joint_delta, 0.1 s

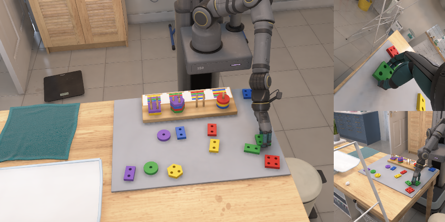R joints -50 53 -43 97 75 14 -37, 577 131 776, 0 0 -100, 100 -4 0, 48, tips 12 9 104, 18 70 106, 3 69 106. Torso joints 493. Base. Camera 1427 -249 1813, -71 3 -70, 9 99 -5

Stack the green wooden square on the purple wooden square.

R501499501500499500500483t501512499i499494499m500496499 B500500500
